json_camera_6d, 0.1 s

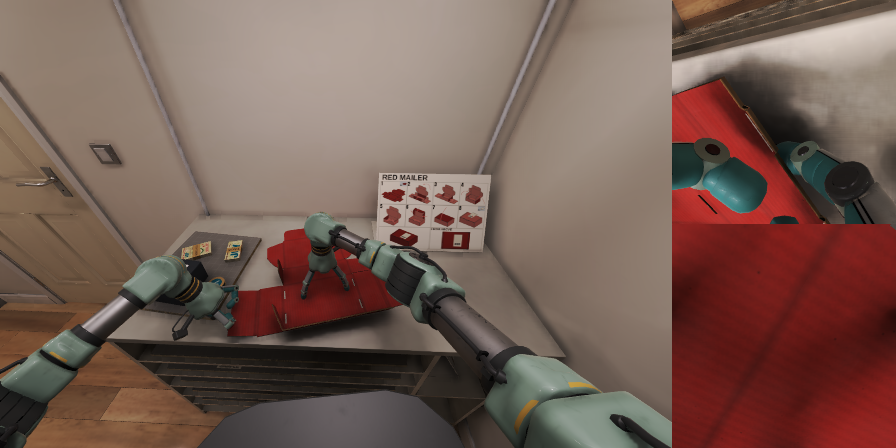R -43 195 761, 0 79 61, 22 60 -77, 142, tips 0 -82 146, 71 41 146, -71 41 146. L -300 271 655, 39 67 63, -90 44 9, 9, tips 0 0 147, 16 -10 109, -17 -9 109. Base. Camera 635, 0 -79 -61
{"right": {"position": [-0.043, 0.195, 0.761], "rotation": [0.976, -0.133, 0.174, 0.219, 0.598, -0.771], "gripper": 0.142, "thumb": [0.000, -0.082, 0.146], "index": [0.071, 0.041, 0.146], "middle": [-0.071, 0.041, 0.146]}, "left": {"position": [-0.300, 0.271, 0.655], "rotation": [0.219, 0.601, -0.769, -0.895, 0.437, 0.086], "gripper": 0.009, "thumb": [0.000, 0.000, 0.147], "index": [0.016, -0.010, 0.109], "middle": [-0.017, -0.009, 0.109]}, "base": [0.000, 0.000, 0.000]}

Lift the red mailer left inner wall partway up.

{"right": {"position": [-0.043, 0.208, 0.767], "rotation": [0.976, -0.133, 0.173, 0.219, 0.599, -0.771], "gripper": 0.133, "thumb": [0.000, -0.078, 0.148], "index": [0.061, 0.038, 0.150], "middle": [-0.065, 0.038, 0.149]}, "left": {"position": [-0.280, 0.236, 0.649], "rotation": [0.218, 0.640, -0.737, -0.912, 0.403, 0.081], "gripper": 0.009, "thumb": [0.000, 0.000, 0.147], "index": [0.016, -0.010, 0.109], "middle": [-0.017, -0.009, 0.109]}, "base": [0.000, 0.000, 0.000]}
